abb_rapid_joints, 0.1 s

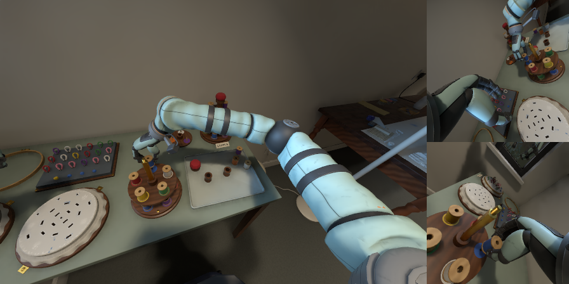R joints 89 38 -62 92 104 -70 13, 540 43 133, 0 1 -100, 26 97 1, 19, tips 13 24 104, 20 57 105, 5 55 105. L joints 75 108 -43 122 129 -67 23, 466 295 272, 0 -1 -100, -82 57 0, 39, tips 12 -13 104, 20 -65 105, 5 -65 105. Torso joints 148. Base. Head -20 31. Camera 212 -29 520, 64 -29 -71, -33 -94 9
T_ROB_R: MoveAbsJ [88.6,38.3,-61.5,91.7,104.0,-69.9,13.2], vmax, fine, tool0;
T_ROB_R: g_MoveTo 19.2;
T_ROB_R: Set_thumb [13.0,23.9,104.3];
T_ROB_R: Set_index [20.2,56.7,105.1];
T_ROB_R: Set_middle [4.8,54.8,104.9];
T_ROB_L: MoveAbsJ [74.8,108.4,-43.0,122.1,129.0,-67.0,23.4], vmax, fine, tool0;
T_ROB_L: g_MoveTo 38.8;
T_ROB_L: Set_thumb [12.4,-13.5,104.2];
T_ROB_L: Set_index [20.1,-65.0,105.4];
T_ROB_L: Set_middle [5.4,-64.9,105.2];
Set_torso [148.2];
Set_base [0.0,0.0,0.0];
Set_head [-19.8,31.3];

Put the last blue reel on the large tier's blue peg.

T_ROB_R: MoveAbsJ [88.0,38.1,-61.7,91.6,103.4,-69.4,12.8], vmax, fine, tool0;
T_ROB_R: g_MoveTo 4.4;
T_ROB_R: Set_thumb [13.5,38.9,99.7];
T_ROB_R: Set_index [18.2,47.7,102.1];
T_ROB_R: Set_middle [5.8,47.8,102.8];
T_ROB_L: MoveAbsJ [74.8,108.4,-43.0,122.1,129.0,-67.0,23.3], vmax, fine, tool0;
T_ROB_L: g_MoveTo 39.4;
T_ROB_L: Set_thumb [12.5,-13.5,104.2];
T_ROB_L: Set_index [20.1,-65.6,105.4];
T_ROB_L: Set_middle [5.4,-64.6,105.1];
Set_base [0.0,-0.1,0.0];
